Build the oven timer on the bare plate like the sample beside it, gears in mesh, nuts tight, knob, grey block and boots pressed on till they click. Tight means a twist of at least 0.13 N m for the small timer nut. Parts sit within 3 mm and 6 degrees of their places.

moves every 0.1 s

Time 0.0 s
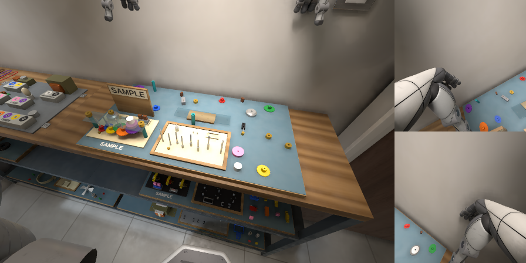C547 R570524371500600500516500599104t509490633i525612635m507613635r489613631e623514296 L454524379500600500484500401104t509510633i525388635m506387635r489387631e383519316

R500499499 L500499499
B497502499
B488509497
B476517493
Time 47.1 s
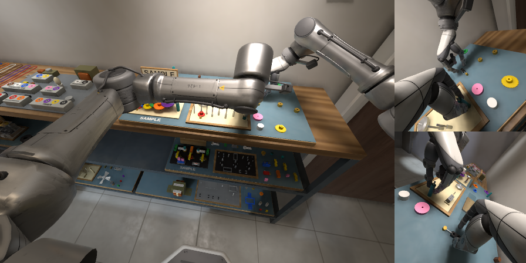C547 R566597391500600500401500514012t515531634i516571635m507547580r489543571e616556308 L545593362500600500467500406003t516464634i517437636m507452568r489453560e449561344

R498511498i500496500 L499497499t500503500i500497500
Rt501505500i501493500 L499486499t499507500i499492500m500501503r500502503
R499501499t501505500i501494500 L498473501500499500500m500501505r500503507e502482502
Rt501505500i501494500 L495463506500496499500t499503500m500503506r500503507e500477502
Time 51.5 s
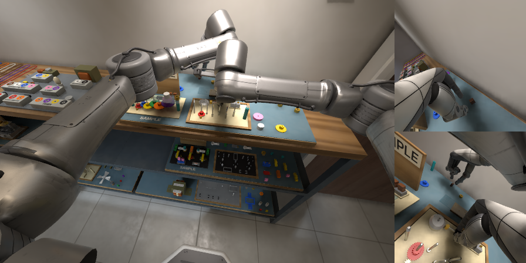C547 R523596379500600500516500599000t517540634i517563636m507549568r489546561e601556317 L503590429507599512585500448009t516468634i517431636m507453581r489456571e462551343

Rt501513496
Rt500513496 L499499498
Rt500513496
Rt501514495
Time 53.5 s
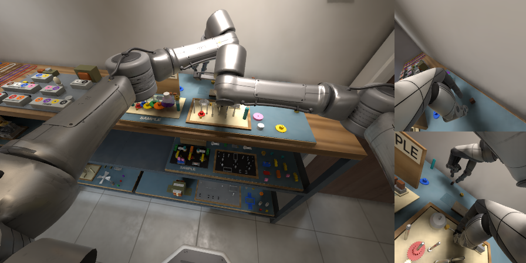C547 R523598379500600500517500599002t516538634i517565636m507548568r489546561e600558317 L503590429507599512585500448009t516468634i517431636m507453581r489456571e461551343

R502493498t499495500i499505500m500500501
R506483498499501500500t499491499i499507499m500500502r500498505
R517480497497501501500t499493500i499505500m500499508r500499506
R531484496495502501500i500502500m500499505r500499506e523488489
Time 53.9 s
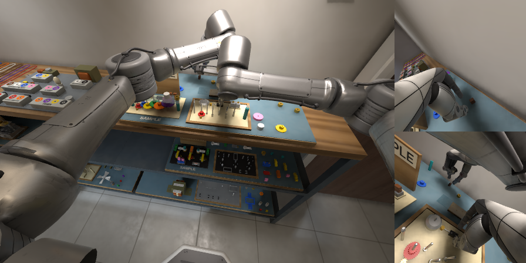C547 R527593379499600498518502598012t515531634i516571635m507548571r489545565e603555316 L503590429507599512585500448009t516468634i517431636m507453581r489456571e462551343

R536493495494502501500m500499508r500499506
R529501496495502501500t500499500i500500499m500500506
R517508497r500499503
R506509499
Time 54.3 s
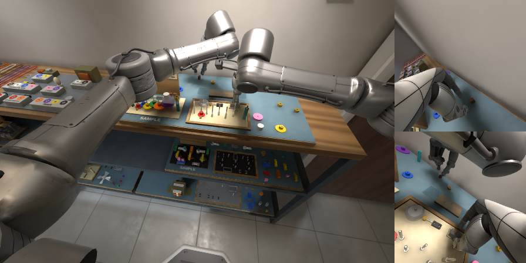C547 R538593377498600492520509598014t515529634i516572635m507547579r489544571e611554312 L503591429507599512585500448009t516468634i517431636m507453581r489456571e461552343

R500509499t501505500i500496500m499500501
R499509499i500497500
R499506499t501505500i500496500
Rt501504500i500496500m500500501
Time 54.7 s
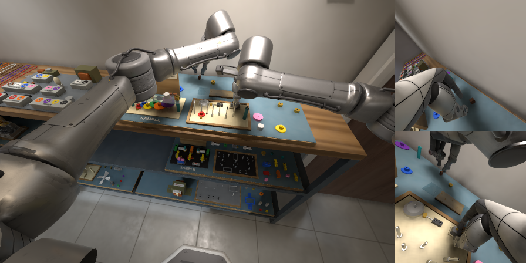C547 R539597377498600492520509598008t516534634i516569635m506547580r489544571e612556311 L503591429507599512585500448009t516468634i517431636m507453581r489456571e461551343

Rt500504500
Rt500504500i500496500
Rt500502500i500501500
Rt500504499i501496499m500500499
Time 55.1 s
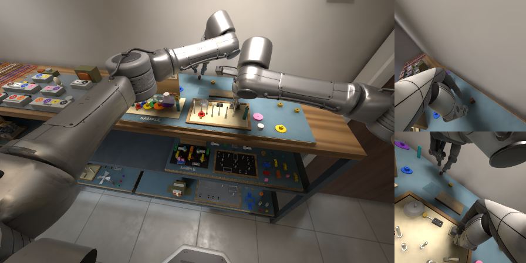C547 R539597377498600492520509598004t516537635i517567636m507547580r489544571e612556311 L503591429507599512585500448009t516468634i517431636m507453581r489456571e461551343

Rt501508497i502491497m500500497r500500497
Rt501512496i502487496
R500498499501500500500t501511496m500500496r500500497
R500496498503499499500t501512496m500500497r500500497
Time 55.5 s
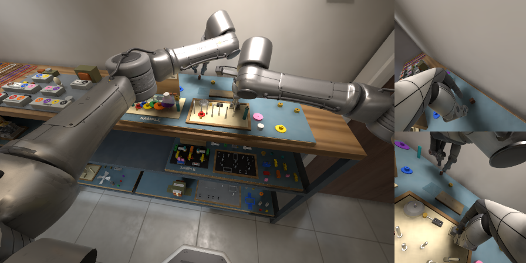C547 R539597377498600492520508598002t516538634i517565635m507547577r490544568e612556311 L503591429507599512585500448009t516468634i517431636m507453581r489456571e461551343

R499495498505498499500t501512496m500500497r500500497
R499495498506497499500t501512496m500500497r500500497
R499497498505497499500t501512496m500500497r500501497
Rt501511496m500500497r500501497
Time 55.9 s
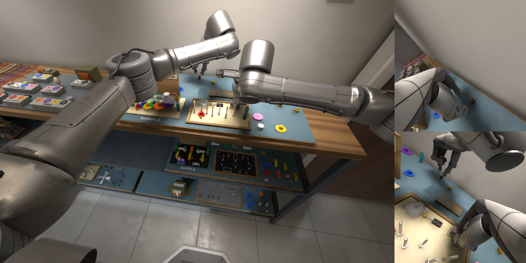C547 R539596377500600499516501599002t517538634i517565635m507547573r489544564e613557310 L503591429507599512585500448009t516468634i517431636m507453581r489456571e461551343

Rt501511496m500500497r500501497
Rt501511497m500500497
Rt501512497m500500497r500501498
R500499498502500500500
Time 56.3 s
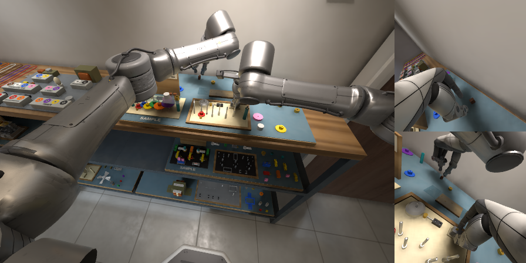C547 R539596377500600500516500599002t516538634i517565635m507547569r489545561e613557310 L503591429507599512585500448009t516468634i517431636m507453581r489456571e461551343

R499500498507500499500t501512496m500501498r499502499
R499501497508500499500
hold
R499500499
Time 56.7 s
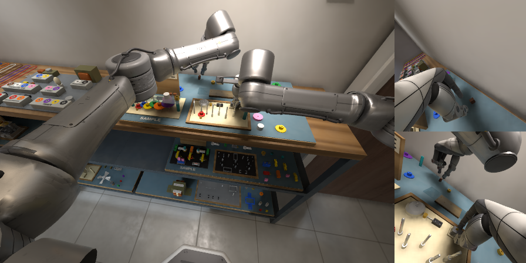C547 R539596377501600508516492598002t517538634i517565635m507548568r489547560e614559309 L503591429507599512585500448009t516468634i517431636m507453581r489456571e461551343

R499501500
R499502499
R500502499
R500501499
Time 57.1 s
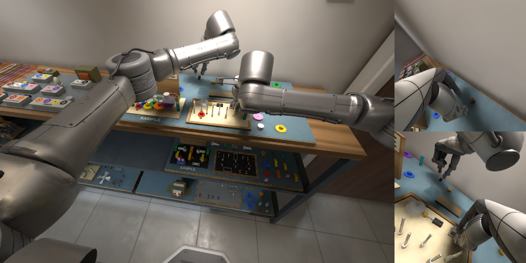C547 R539597377501600508516492598002t517538634i517565635m507548568r489547560e614559309 L503591429507599512585500448009t516468634i517431636m507453581r489456571e461551343

hold
R499500499
hold
hold
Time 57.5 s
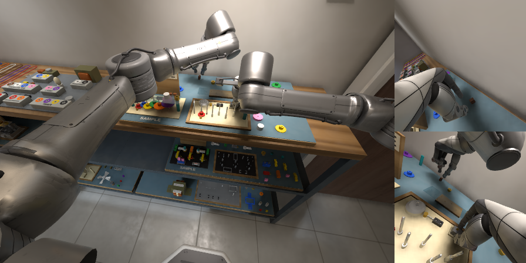C547 R539598377501600508516492598002t517538634i517565635m507548568r489547560e614559309 L503591429507599512585500448009t516468634i517431636m507453581r489456571e461552343

R499500499t501506498i501494498
Rt500499500i500499500
Ri500501500
R499500499
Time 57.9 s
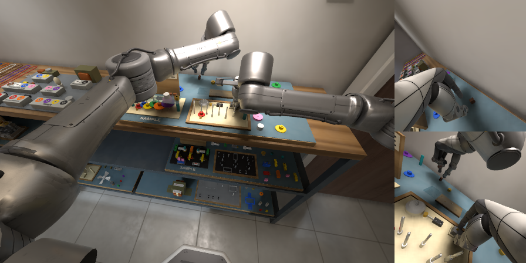C547 R539598377501600508516492598005t516537634i517567635m507548568r489547560e614560309 L503591429507599512585500448009t516468634i517431636m507453581r489456571e461551343

Rt500499500i500501500
R500497499i500501500
R500489500496500500500t499495500i500505500m500500501e498487503
R500481501492500501500t499494500m500500502r500498505e496480505
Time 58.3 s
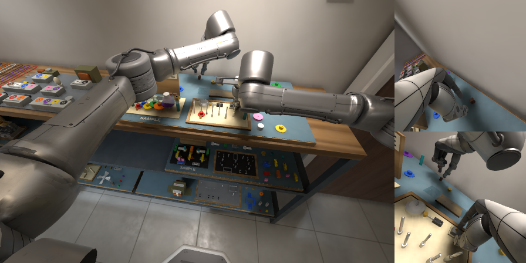C547 R539596377501600505516494599007t516535634i517569635m507548568r489547560e614557309 L503591429507599512585500448009t516468634i517431636m507453581r489456571e461551343

R500482505494500501500i499504500m500499508r500499505e493486506
R501489509i499501500m500499509r500499506
R501497511t500499500m500499508r501499506
R502501511t500499500m500500505
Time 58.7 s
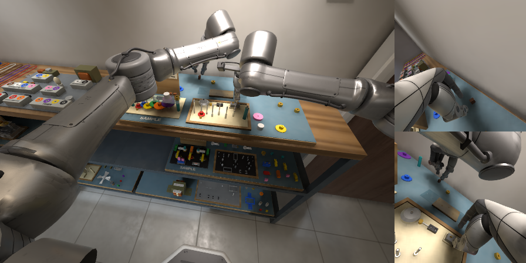C547 R539591380500600500516500599013t515530634i516573635m507547576r489545566e613553311 L503590429507599512585500448009t516468634i517431636m507453581r489456571e461551343

R501505507r500498504
R500508502r500499502
R499510499
R500512499m500500501
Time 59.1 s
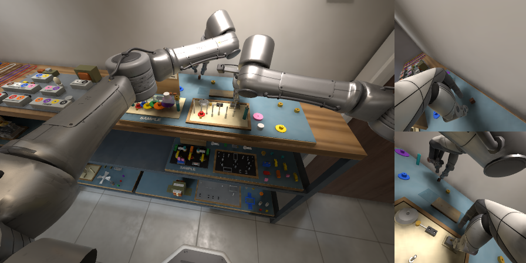C547 R539594383500600500516500599014t515530634i516573635m507547579r489543571e612555311 L503590429507599512585500448009t516468634i517431636m507453581r489456571e461551343

R500514499
R500518500t500499501
R500518500
Rt499497502
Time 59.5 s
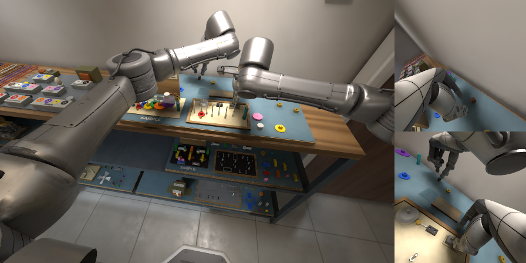C547 R540595384499600500516500599012t515531633i516573635m507547580r489544571e612557313 L503590430507599512585500448009t516468634i517431636m507453581r489456571e462552345

hold
hold
R500521500t499496502 L501504507500498500500
R500523499 L502509513500496500500
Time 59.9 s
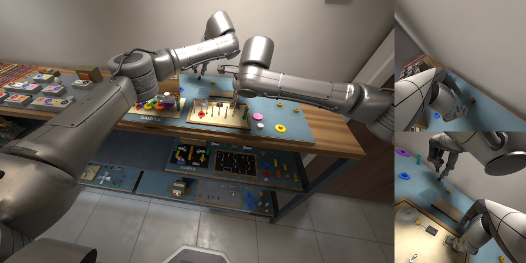C547 R540595384499600499516501599013t515530634i516573635m507547580r489544571e612557313 L504591431507599512586500449009t516468634i517431636m507453581r489456571e464552344

R500524499t499496502 L503513513500496500500
R500522500t499495502 L502515510500497500500t500499500i500502500
R500513500 L500515506500498500500t500496500i500505500
R500503500t499494502 L499514503i500506500
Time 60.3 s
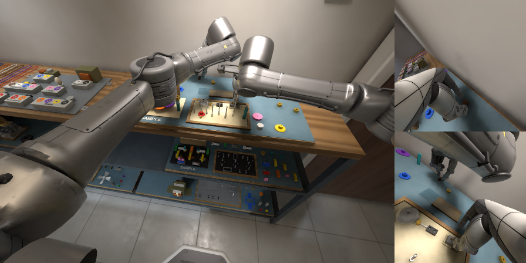C547 R539595384499600499516502599013t515531634i516573635m507547580r489544571e612556313 L504597435507599512588500453007t516466634i517433636m507453581r489456571e476553341

R499498499t499494502 L499509501t501496500i501506500
R500493498e502494499 L499501498t501496500i501506500
R504482496 Lt501496500i501506500
R510474496501499499500 Lt501496500i501506499
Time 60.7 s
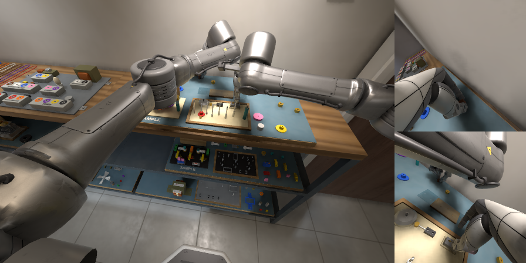C547 R540593383500600499516501599018t514526636i516573635m507547580r489544571e612553311 L504599434506599512588500453000t516462634i518439636m507453581r489456571e475554339

R525475496501496500500t501503499 Lt500498499i500504498m500500499
R540481496500493500500 Lt500493497i501508496m500500497r500500498
R550489495500492500500t501503499 Lt501487495i502512495m500500496r500500497
R552495495500493500500 L500498496t501487496r500500497
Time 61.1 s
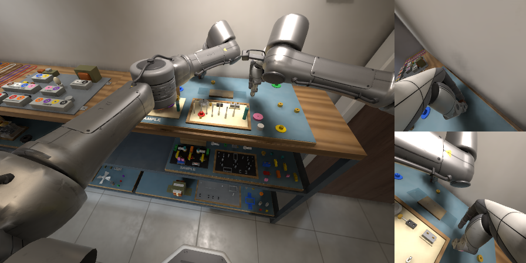C547 R552584382500600500509500600015t515528635i516573635m507547580r489544571e624549302 L504599435507599512588500453000t517462634i518442635m507453579r489456570e475554340

R552499495500493500500 L501491493500503500500t501488496m500500497r500500497
R551499495500492500500e531496467 L503483488500506500500t501488497m500500497r500500497
R550500495500492500500e528494467 L508483479500511499500t501489497m500500497r500500497
R547500495500493500500 L514487472500516499500t501489497m500500497r500499497
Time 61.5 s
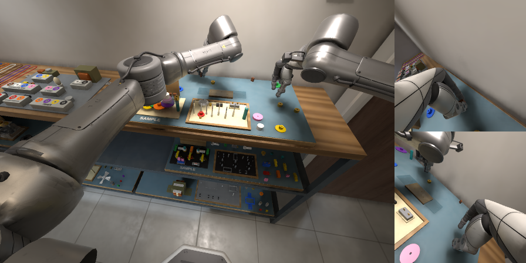C547 R577584380500600500496500600014t515529635i516573635m507547580r489544571e637548288 L507594430508599512584500445000t517461634i518441635m507453574r489456565e465553343

R538504496500495500500 L517491468499519500500t501489496m500500497r500499497e467500505
R526507497500496500500 L518495468499519500500t501489496m500500497r500499497e474501503
R513505498 L518497469499519500500t501489496m500500497r500499497
L517497469499519500500t501489497m500500497
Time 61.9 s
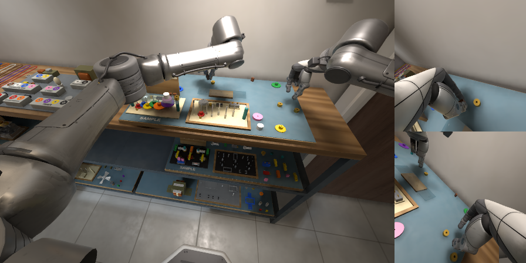C547 R590586379499600500490500599014t515529635i516573635m507547580r489544571e643547280 L515591418510599510566501425000t517461634i518442635m507452570r489455562e452554344

L517497469499519499500t501489497m500499497r500499499
L518497469499519499500t501489497
L519497469499519500500t501488496
L518498469499519500500t501488496
